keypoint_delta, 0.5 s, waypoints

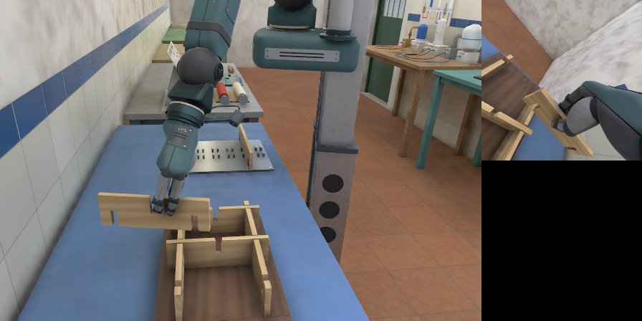R -113 331 551, -24 97 3, -9 1 -100, 5, tips 14 36 124, 21 55 125, 4 56 125. Base. Camera 507, 1 41 91, 100 -2 0

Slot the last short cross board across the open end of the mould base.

R608507435496500486504500496t501517494i499488495m501494497 B500500500
